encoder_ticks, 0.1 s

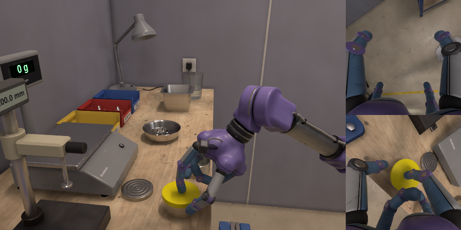R joints 25 8 97 38 -105 129, 733 -325 54, 57 -5 -82, -9 -100 0, 115, tips 0 -65 179, 19 -4 179, 0 70 179, 26 0 113. L joints 11 119 130 -102 83 -65, 461 412 299, 31 11 -94, 17 -98 -6, 195, tips 0 110 179, 110 0 179, 0 -110 179, -110 0 179. Camera 830 228 474, -9 -93 -37, -99 10 -1
2329,2143,3146,2482,855,3511,115,0,-65,179,19,-4,179,0,70,179,26,0,113,2173,3397,3531,891,2996,1306,195,0,110,179,110,0,179,0,-110,179,-110,0,179

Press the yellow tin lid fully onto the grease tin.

2348,2144,3149,2504,816,3529,115,0,-65,179,19,-3,177,0,70,179,26,0,113,2172,3400,3531,894,2993,1307,195,0,110,179,110,0,179,0,-110,179,-110,0,179
